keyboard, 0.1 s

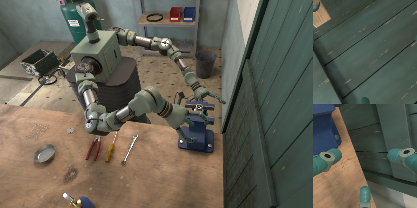R 109 603 428, 73 68 -6, 33 -44 -83, 72, tips 0 -44 146, 38 22 147, -38 22 147. L 257 843 727, 44 41 -80, -20 91 36, 142, tips 0 82 147, 71 -41 147, -71 -41 147. Camera 1688, -6 72 69, 100 8 0

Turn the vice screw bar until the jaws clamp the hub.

R> x1 L> a10 f4 w2
